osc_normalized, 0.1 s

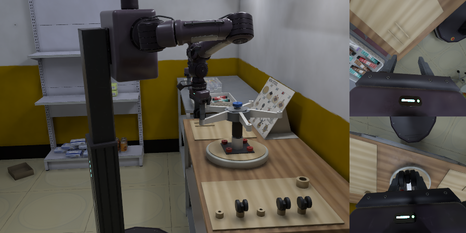R 322 -82 241, 3 0 -100, -2 100 0, 37. L 520 418 252, 0 0 -100, -93 -37 0, 59. Base. Camera -298 -1377 693, 34 89 -30, 93 -37 -3

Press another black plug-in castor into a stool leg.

[0.008, 0.005, 0.019, -0.001, 0.018, -0.004, 1.00, 0.000, 0.000, 0.000, 0.000, 0.000, 0.000, -0.07, 0.000, 0.000, 0.000]
